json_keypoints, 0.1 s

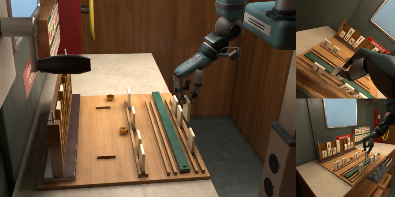R -21 403 141, -13 1 -99, 3 100 1, 0, tips 15 36 124, 16 54 126, 7 44 68. Base. Camera -941 670 597, 89 -15 -43, -15 -99 3
{"arm": {"points": [-5.3, 401.4, 260.4, -21.3, 392.9, 141.4, -20.8, 412.9, 141.6], "thumb": [15.1, 36.1, 124.2], "index": [16.2, 54.3, 125.6], "middle": [6.7, 43.9, 67.8]}, "base": [0.0, 0.0, 0.000]}

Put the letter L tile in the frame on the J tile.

{"arm": {"points": [-6.7, 402.1, 274.3, -22.8, 393.3, 155.3, -22.2, 413.3, 155.4], "thumb": [16.1, 45.5, 121.3], "index": [17.4, 45.7, 122.3], "middle": [6.7, 43.9, 64.8]}}
